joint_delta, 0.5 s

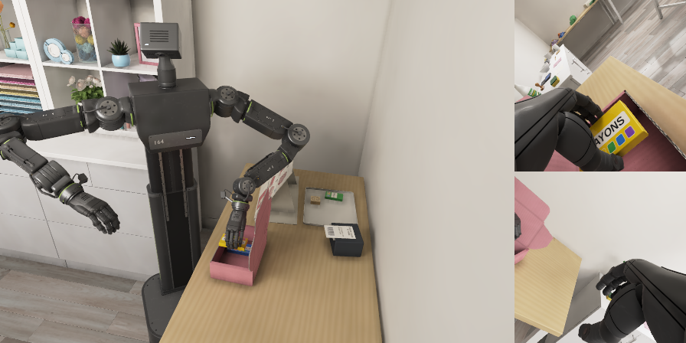R joints 44 88 -54 121 105 -28 -26, 461 -269 336, 24 24 -94, 66 67 33, 50, tips 13 8 104, 18 70 105, 4 71 105, -10 71 102, -23 72 91. L joints 52 55 -95 121 17 -43 56, 404 119 121, 4 -3 -100, -80 59 -5, 50, tips 13 -5 105, 18 -68 105, 3 -68 105, -11 -68 102, -23 -64 91. Torso joints 865. Base. Camera 1341 -203 979, -79 35 -50, 39 92 3

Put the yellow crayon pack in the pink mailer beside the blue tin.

R500500500500500500500499t500500500i500500500r500500500 L479489498482463495513485t500484499i499510499m500504500r500502499l500500500 B500500500
